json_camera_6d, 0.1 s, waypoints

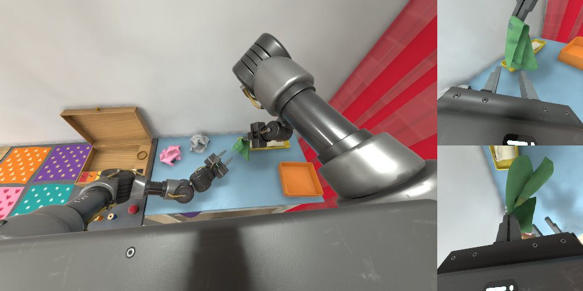R 136 -37 727, -41 8 91, 7 100 -5, 2. L 44 53 753, 58 -46 68, 66 75 -6, 39. Base. Head -5 57. Camera 838, 0 -54 -84
{"right": {"position": [0.136, -0.037, 0.727], "rotation": [0.912, -0.039, 0.409, 0.066, 0.996, -0.054], "gripper": 0.002}, "left": {"position": [0.044, 0.053, 0.753], "rotation": [0.478, -0.482, -0.735, 0.662, 0.747, -0.060], "gripper": 0.039}, "base": [0.000, 0.000, 0.000], "head": [-0.086, 0.995]}

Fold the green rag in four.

{"right": {"position": [0.137, -0.037, 0.727], "rotation": [0.911, -0.039, 0.410, 0.066, 0.996, -0.054], "gripper": 0.004}, "left": {"position": [0.055, 0.044, 0.767], "rotation": [0.478, -0.482, -0.734, 0.661, 0.748, -0.060], "gripper": 0.039}, "base": [0.000, 0.000, 0.000], "head": [-0.083, 0.996]}
